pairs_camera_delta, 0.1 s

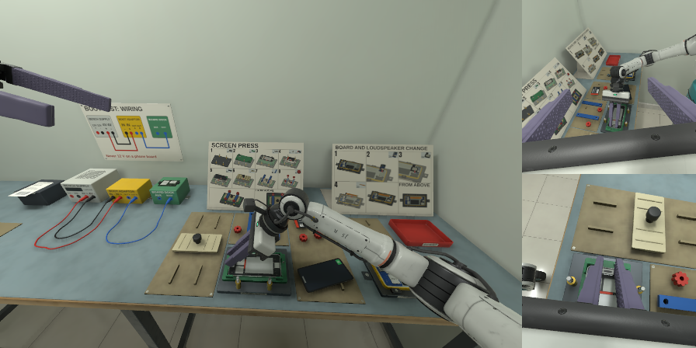R -86 242 505, -63 67 39, 3 -48 88, 19. L -268 -98 253, 89 22 39, 27 43 -86, 128. Base. Camera 506, 0 -88 -48

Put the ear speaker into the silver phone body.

R: position x=-1 y=+4 z=+1 rotation rx=-0.1 ry=+0.0 rz=+0.2 grip=-3 | L: position x=+0 y=+0 z=+0 | base forward=+0 left=+0 turn_left=+0.0
